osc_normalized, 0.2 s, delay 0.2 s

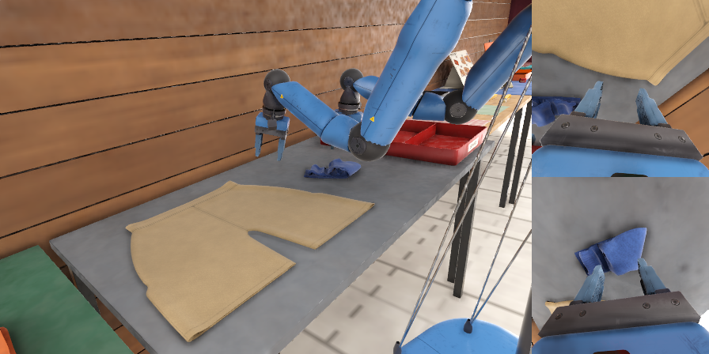R 538 55 101, 10 7 -99, -79 -60 -12, 60. L 573 332 132, 23 7 -97, 68 70 21, 60. Base. Camera -341 856 458, 82 -45 -36, -51 -86 -8

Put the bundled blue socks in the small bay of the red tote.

[-0.072, -0.033, -0.121, 0.023, -0.050, -0.107, -0.27, 0.000, 0.000, 0.000, 0.000, 0.000, 0.000, -0.28, 0.000, 0.000, 0.000]
